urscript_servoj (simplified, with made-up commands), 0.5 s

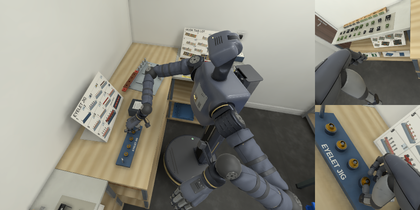R joints 64 27 -91 105 28 -75 79, 519 -32 32, 0 0 -100, 99 12 0, 13, tips 17 27 106, 17 67 108, 6 43 74, -10 41 65, -22 40 59. L joints 127 111 -91 136 -98 94 -144, 327 442 316, 0 0 -100, -97 -26 0, 96, tips 15 12 123, 21 -106 124, 4 -106 125, -13 -107 122, -28 -104 102. Torso joints 698. Base. Camera 475 560 990, -13 -64 -76, -98 17 2
right: servoj([1.1198, 0.4797, -1.5796, 1.8391, 0.4891, -1.3039, 1.3845])
right: rq_move(219)
right: set_thumb([0.017, 0.027, 0.106])
right: set_index([0.017, 0.067, 0.108])
right: set_middle([0.006, 0.043, 0.074])
right: set_ring([-0.010, 0.041, 0.065])
right: set_little([-0.022, 0.040, 0.059])
left: servoj([2.2202, 1.9397, -1.5813, 2.3679, -1.7112, 1.6473, -2.5111])
left: rq_move(0)
left: set_thumb([0.015, 0.012, 0.123])
left: set_index([0.021, -0.106, 0.124])
left: set_middle([0.004, -0.106, 0.125])
left: set_ring([-0.013, -0.107, 0.122])
left: set_little([-0.028, -0.104, 0.102])
set_torso([0.698])
set_base([0.000, 0.000, 0.0000])

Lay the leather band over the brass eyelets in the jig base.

right: servoj([1.1510, 0.4906, -1.5500, 1.8794, 0.5319, -1.3464, 1.3683])
right: rq_move(220)
right: set_middle([0.006, 0.044, 0.073])
right: set_ring([-0.010, 0.041, 0.066])
right: set_little([-0.022, 0.039, 0.060])
set_base([0.000, 0.000, -0.0001])
